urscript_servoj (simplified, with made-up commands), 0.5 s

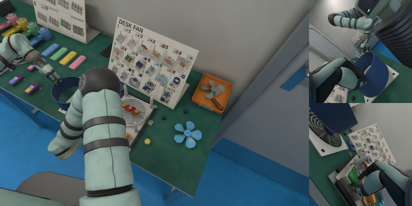R joints 117 6 -122 115 -153 110 -64, 395 -38 40, 22 -30 -93, 93 -22 29, 5, tips 13 27 104, 13 52 105, 6 38 53. L joints 62 49 -40 59 -98 113 53, 541 226 112, -8 -27 -96, 27 92 -29, 0, tips 13 -33 104, 18 -41 105, 3 -43 105. Torso joints 227. Base. Camera 127 -276 738, 54 7 -84, 19 -98 4
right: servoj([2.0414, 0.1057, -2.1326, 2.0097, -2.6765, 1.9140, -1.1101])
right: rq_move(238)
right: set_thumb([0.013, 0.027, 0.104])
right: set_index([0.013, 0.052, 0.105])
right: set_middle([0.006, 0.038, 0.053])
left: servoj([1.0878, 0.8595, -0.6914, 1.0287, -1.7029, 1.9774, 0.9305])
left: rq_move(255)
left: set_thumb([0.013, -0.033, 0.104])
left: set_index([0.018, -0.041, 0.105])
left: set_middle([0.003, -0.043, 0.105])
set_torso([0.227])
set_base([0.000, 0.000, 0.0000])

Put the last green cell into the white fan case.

right: servoj([2.0156, 0.1263, -2.1476, 2.0413, -2.7517, 1.9052, -1.0115])
right: rq_move(255)
right: set_thumb([0.016, 0.042, 0.099])
right: set_index([0.015, 0.037, 0.100])
right: set_middle([0.006, 0.038, 0.052])
left: servoj([1.0878, 0.8595, -0.6912, 1.0270, -1.7016, 1.9789, 0.9290])
left: set_thumb([0.019, -0.070, 0.080])
left: set_index([0.014, -0.008, 0.078])
left: set_middle([0.004, -0.025, 0.091])
